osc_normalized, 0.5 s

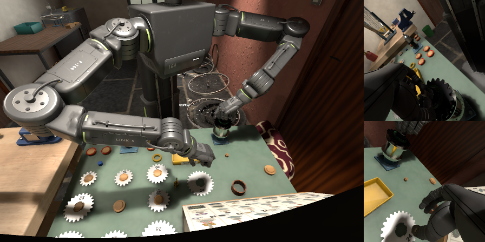R 405 -149 918, 0 0 -100, 38 93 0, 30, tips 13 18 104, 20 61 106, 5 61 105, -9 34 56, -18 33 50. L 308 73 935, 0 1 -100, 50 87 0, 9, tips 14 -23 91, 15 -53 92, 5 -37 57, -9 -35 50, -18 -34 45. Base. Camera 637 -395 1404, -60 44 -66, 59 80 0

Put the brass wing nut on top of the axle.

[-0.167, -0.372, -0.257, 0.003, -0.005, -0.465, 0.24, 0.000, 0.000, 0.000, 0.000, 0.000, 0.000, 0.000, 0.000, 0.000, 0.000, 0.000, 0.000, 0.000, 0.000, 0.000, 0.454, 0.150, 0.082, 0.000, 0.000, 0.000, 0.54, -0.006, 0.033, 0.004, -0.006, -0.043, 0.000, 0.000, 0.006, 0.023, 0.001, 0.007, 0.023, -0.002, 0.000, 0.006, 0.000, 0.000, 0.000]
